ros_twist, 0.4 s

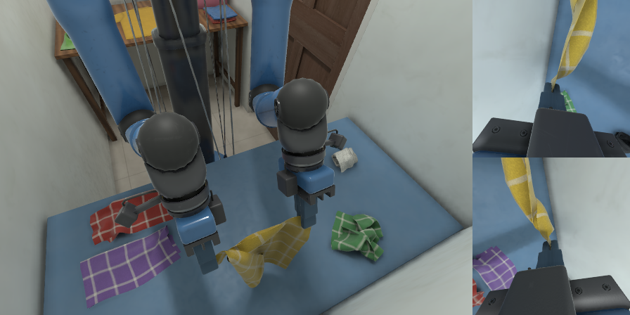R 590 -99 1023, 49 3 -87, 87 6 49, 2. L 576 100 1023, 48 3 -88, -87 -7 -48, 2. Base. Camera 694 -95 1444, -57 22 -79, 33 94 2

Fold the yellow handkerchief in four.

right_twist: {linear: {x: 0.001, y: -0.005, z: 0.001}, angular: {x: -0.15, y: 0.00, z: -0.01}}
right_gripper: {position: 0.000}
left_twist: {linear: {x: -0.002, y: 0.006, z: -0.001}, angular: {x: 0.00, y: 0.00, z: 0.00}}
left_gripper: {position: 0.000}
cmd_vel: {linear: {x: 0.000, y: 0.000}, angular: {z: 0.000}}
